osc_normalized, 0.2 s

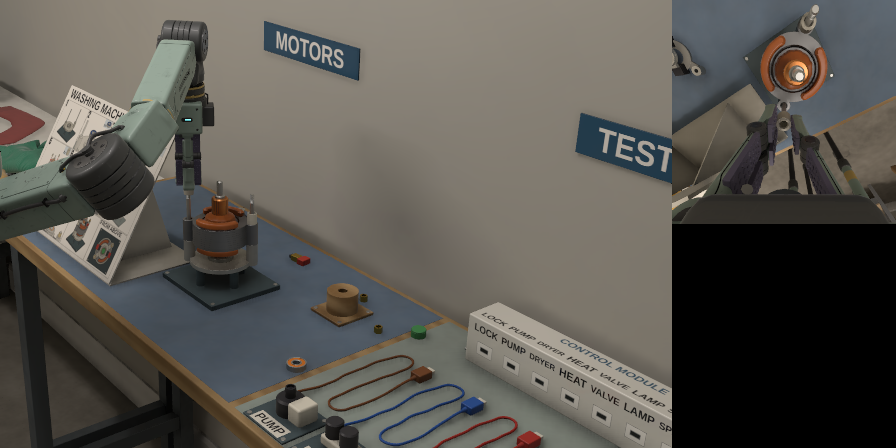R 593 -94 204, 0 0 -100, -51 -86 0, 16. Base. Camera -238 -1481 791, 60 70 -38, 77 -64 4

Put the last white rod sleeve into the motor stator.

[0.000, 0.000, -0.083, 0.000, 0.000, 0.000, 1.00, 0.000, 0.000, 0.000]
